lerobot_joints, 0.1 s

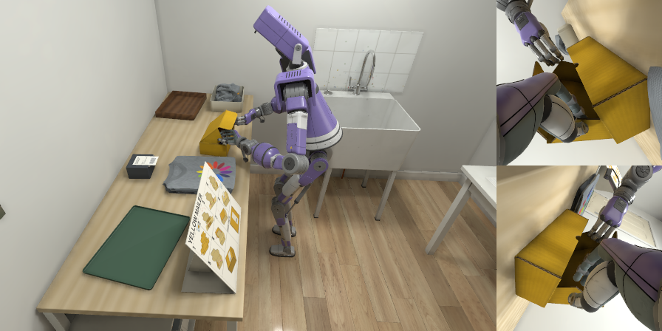R joints -2 43 -24 124 -35 0 -23, 396 -117 911, 99 3 -16, -3 100 2, 22, tips 15 28 124, 20 64 125, 4 64 126, -12 65 121. L joints 6 41 -29 119 26 -1 -85, 426 102 912, 99 -4 -13, 4 100 -1, 0, tips 15 -35 124, 21 -48 124, 5 -49 124, -13 -56 120. Torso joints 478. Base. Camera 63 1488 1796, 12 -79 -60, -99 -16 3
{"right_j1.pos": -2.3, "right_j2.pos": 42.7, "right_j3.pos": -23.8, "right_j4.pos": 123.6, "right_j5.pos": -35.2, "right_j6.pos": 0.5, "right_j7.pos": -23.1, "right_grip.pos": 22, "right_thumb_x.pos": 15.0, "right_thumb_y.pos": 27.5, "right_thumb_z.pos": 124.0, "right_index_x.pos": 20.4, "right_index_y.pos": 63.8, "right_index_z.pos": 125.0, "right_middle_x.pos": 4.1, "right_middle_y.pos": 64.3, "right_middle_z.pos": 125.6, "right_ring_x.pos": -12.3, "right_ring_y.pos": 64.7, "right_ring_z.pos": 121.3, "left_j1.pos": 5.9, "left_j2.pos": 40.9, "left_j3.pos": -28.6, "left_j4.pos": 119.4, "left_j5.pos": 26.4, "left_j6.pos": -0.5, "left_j7.pos": -85.1, "left_grip.pos": 0, "left_thumb_x.pos": 14.7, "left_thumb_y.pos": -35.5, "left_thumb_z.pos": 123.6, "left_index_x.pos": 20.5, "left_index_y.pos": -47.6, "left_index_z.pos": 124.1, "left_middle_x.pos": 4.7, "left_middle_y.pos": -49.5, "left_middle_z.pos": 124.4, "left_ring_x.pos": -12.6, "left_ring_y.pos": -56.3, "left_ring_z.pos": 120.3, "t1.pos": 478.3, "forward.pos": 0.0, "left.pos": 0.0, "turn_left.pos": 0.0}

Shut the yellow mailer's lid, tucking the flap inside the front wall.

{"right_j1.pos": -3.4, "right_j2.pos": 49.5, "right_j3.pos": -20.7, "right_j4.pos": 125.8, "right_j5.pos": -28.5, "right_j6.pos": -1.1, "right_j7.pos": -16.4, "right_grip.pos": 27, "right_thumb_x.pos": 15.0, "right_thumb_y.pos": 24.5, "right_thumb_z.pos": 124.0, "right_index_x.pos": 20.4, "right_index_y.pos": 68.8, "right_index_z.pos": 125.0, "right_middle_x.pos": 4.1, "right_middle_y.pos": 68.3, "right_middle_z.pos": 124.5, "right_ring_x.pos": -12.3, "right_ring_y.pos": 68.7, "right_ring_z.pos": 121.3, "left_j1.pos": 6.1, "left_j2.pos": 40.9, "left_j3.pos": -28.7, "left_j4.pos": 119.1, "left_j5.pos": 26.3, "left_j6.pos": -0.9, "left_j7.pos": -85.1, "left_grip.pos": 0, "left_thumb_x.pos": 15.8, "left_thumb_y.pos": -55.7, "left_thumb_z.pos": 116.1, "left_index_x.pos": 19.1, "left_index_y.pos": -30.3, "left_index_z.pos": 115.0, "left_middle_x.pos": 4.7, "left_middle_y.pos": -47.8, "left_middle_z.pos": 123.7, "left_ring_x.pos": -12.6, "left_ring_y.pos": -57.1, "left_ring_z.pos": 120.3, "t1.pos": 478.2, "forward.pos": 0.0, "left.pos": 0.2, "turn_left.pos": 0.0}
